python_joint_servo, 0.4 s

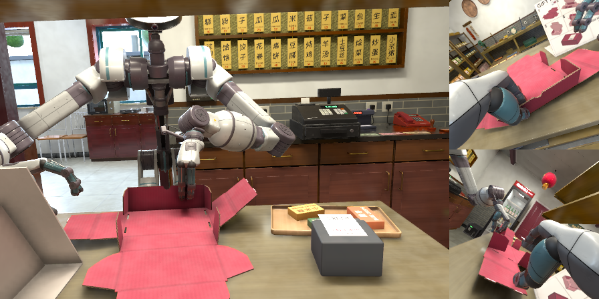R joints 61 48 -38 75 134 -70 -84, 750 -264 113, 11 64 -76, 13 75 65, 70, tips 22 13 153, 30 103 154, 5 103 154. L joints 59 37 -53 121 22 -82 61, 655 53 66, 7 -12 -99, -100 5 -8, 0, tips 22 -49 153, 29 -67 154, 5 -66 152. Torso joints 496. Base. Camera 1620 1 386, -96 18 -19, 19 98 -4
right.servo_j([1.068, 0.843, -0.660, 1.307, 2.332, -1.214, -1.464])
right.gripper.move(0.070)
right.move_thumb(0.022, 0.013, 0.153)
right.move_index(0.030, 0.103, 0.154)
right.move_middle(0.005, 0.103, 0.154)
left.servo_j([1.027, 0.649, -0.924, 2.117, 0.384, -1.434, 1.061])
left.gripper.move(0.000)
left.move_thumb(0.022, -0.049, 0.153)
left.move_index(0.029, -0.067, 0.154)
left.move_middle(0.005, -0.066, 0.152)
torso.move(0.496)
base.move(0.000, 0.000, 0.000)

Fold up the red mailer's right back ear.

right.servo_j([1.069, 0.834, -0.664, 1.306, 2.324, -1.208, -1.462])
right.move_middle(0.005, 0.104, 0.155)
left.servo_j([1.019, 0.685, -0.849, 2.135, 0.508, -1.365, 1.091])
left.move_thumb(0.024, -0.074, 0.142)
left.move_index(0.029, -0.051, 0.147)
left.move_middle(0.006, -0.062, 0.150)
